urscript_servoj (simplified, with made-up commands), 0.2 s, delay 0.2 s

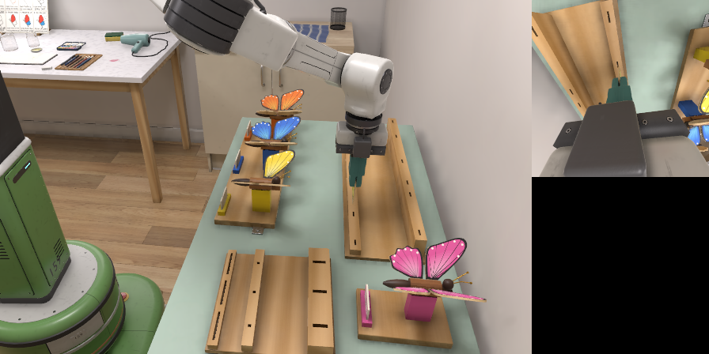R joints 60 83 -121 106 74 -64 146, 796 -140 111, -1 -1 -100, -100 9 1, 2. Torso joints 605. Base. Camera 630 -910 638, -2 83 -56, 100 2 -2
servoj([1.0496, 1.4532, -2.1032, 1.8498, 1.2892, -1.1161, 2.5551])
rq_move(250)
set_torso([0.605])
set_base([0.000, 0.000, 0.0000])

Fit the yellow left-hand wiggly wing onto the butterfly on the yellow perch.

servoj([1.0068, 1.5831, -2.0927, 2.0086, 1.3835, -1.2558, 2.4718])
rq_move(255)
set_base([0.000, 0.000, 0.0001])
